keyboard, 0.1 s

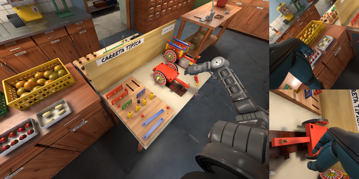R 435 589 570, 13 87 48, -99 8 13, 13, tips 15 27 125, 15 67 126, 7 43 74, -10 40 66. L -463 261 -193, 0 100 0, 33 0 -94, 96, tips 15 12 123, 21 -106 124, 4 -106 125, -13 -107 122. Base. Head -48 55. Camera 1603, 0 81 58, 100 0 0

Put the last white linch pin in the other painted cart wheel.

R> d13 f23 s2 k1 q4
